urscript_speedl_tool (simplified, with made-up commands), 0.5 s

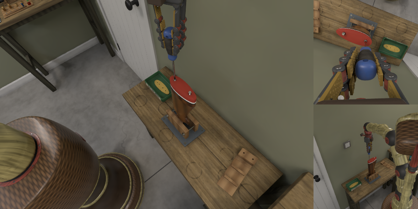R -4 318 379, 2 100 0, -85 1 53, 30. Base. Camera 813, -12 86 51, 99 13 0

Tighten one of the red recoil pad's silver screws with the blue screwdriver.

speedl(in_tool([-0.001, 0.000, -0.020, -0.01, 0.01, 0.05]), a=5)
rq_move(255)
set_base([0.000, 0.000, 0.000])
